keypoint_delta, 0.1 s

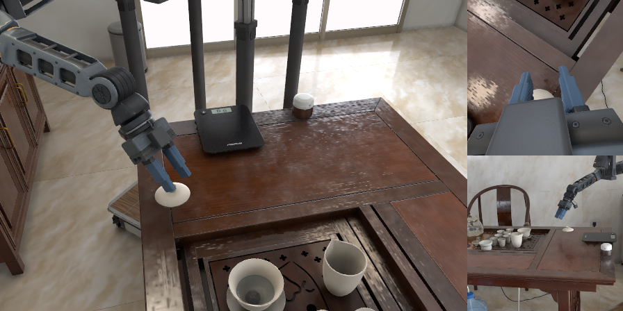R -119 553 627, 52 80 -31, -54 3 -84, 40. Camera 655, 0 62 79, 100 0 0

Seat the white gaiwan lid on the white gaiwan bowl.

R475513537500501501503498499
